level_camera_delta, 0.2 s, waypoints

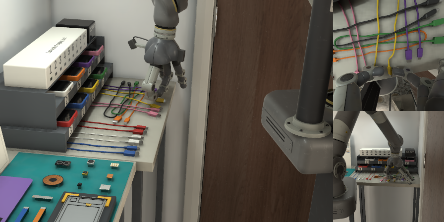R -5 548 1390, -8 100 -2, 41 5 91, 18, tips 0 -22 158, 30 125 156, 0 19 160, -30 124 157. Base. Camera 1415, 2 39 92, 100 -4 0

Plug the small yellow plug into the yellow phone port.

R502499506500500501501t500500500i500500500m500501500r500500500 B500500500
